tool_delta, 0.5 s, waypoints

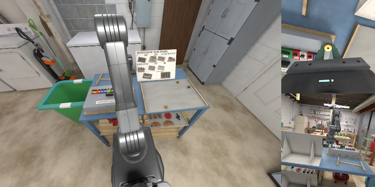R -96 570 650, 0 100 0, 91 0 41, 24. Camera 667, 0 74 67, 100 0 0

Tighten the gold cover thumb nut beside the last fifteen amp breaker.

R500500500500500499515
